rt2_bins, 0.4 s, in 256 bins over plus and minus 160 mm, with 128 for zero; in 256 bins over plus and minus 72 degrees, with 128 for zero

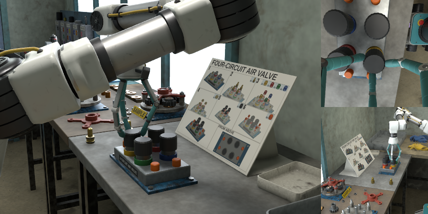R 424 51 99, 0 0 -100, -87 49 0, 39, tips 0 -27 200, 13 22 198, -24 8 199. Camera -18 -870 433, 48 84 -25, 87 -50 0

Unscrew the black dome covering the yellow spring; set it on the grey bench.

0 128 129 129 128 128 210 225 128 132 127 122 125 125 133 130 127
